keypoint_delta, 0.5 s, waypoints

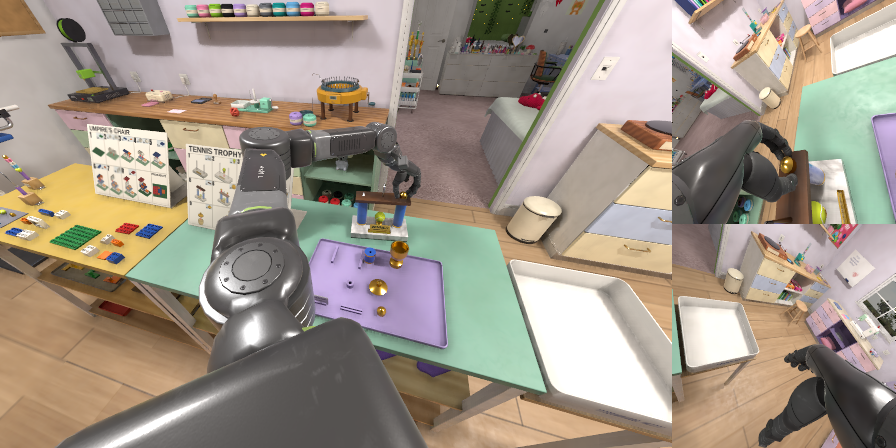R 504 231 -87, 0 100 0, 91 0 41, 96, tips 15 -12 123, 21 106 124, 4 106 125, -13 107 122, -28 104 102. L 214 445 626, 0 100 0, -95 0 -31, 27, tips 15 -26 125, 24 -68 125, 7 -68 126, -10 -43 57, -22 -42 52. Base. Head 66 42. Camera 612, -1 68 73, 100 1 0

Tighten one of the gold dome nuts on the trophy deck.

R500500501t500500500 L500501501524499466479500530t500500500i500500500m499500500r500503509l501502507 B500500500
